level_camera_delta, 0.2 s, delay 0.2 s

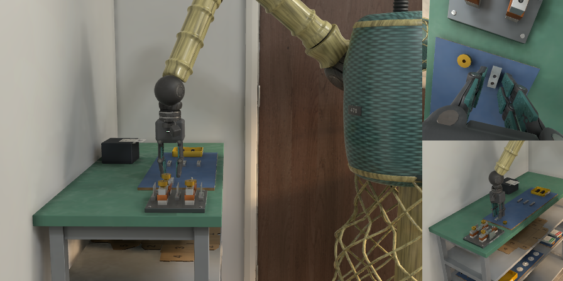R -118 344 1627, 0 100 1, -100 0 2, 32. Camera 394, 0 16 99, 100 0 0

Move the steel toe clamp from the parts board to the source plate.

R498518501500499500480
